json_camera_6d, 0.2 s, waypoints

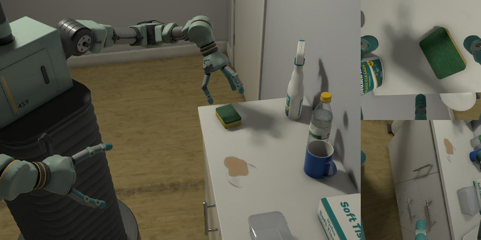R -221 132 1028, 55 7 83, 82 9 -56, 142, tips 0 -82 147, 71 41 147, -71 41 147. L 168 -97 1444, 42 89 17, -91 42 -1, 118, tips 0 67 147, 58 -34 147, -58 -34 147. Camera 966, -7 -77 -63
{"right": {"position": [-0.221, 0.132, 1.028], "rotation": [0.113, -0.994, 0.008, 0.825, 0.089, -0.559], "gripper": 0.142, "thumb": [0.000, -0.082, 0.147], "index": [0.071, 0.041, 0.147], "middle": [-0.071, 0.041, 0.147]}, "left": {"position": [0.168, -0.097, 1.444], "rotation": [0.075, 0.148, -0.986, -0.906, 0.423, -0.005], "gripper": 0.118, "thumb": [0.000, 0.067, 0.147], "index": [0.058, -0.034, 0.147], "middle": [-0.058, -0.034, 0.147]}}

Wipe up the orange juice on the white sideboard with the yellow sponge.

{"right": {"position": [-0.221, 0.132, 1.028], "rotation": [0.112, -0.994, 0.008, 0.824, 0.088, -0.559], "gripper": 0.142, "thumb": [0.000, -0.082, 0.147], "index": [0.071, 0.041, 0.147], "middle": [-0.071, 0.041, 0.147]}, "left": {"position": [0.176, -0.080, 1.454], "rotation": [0.073, 0.177, -0.981, -0.903, 0.430, 0.010], "gripper": 0.119, "thumb": [0.000, 0.067, 0.147], "index": [0.058, -0.034, 0.147], "middle": [-0.058, -0.034, 0.147]}}
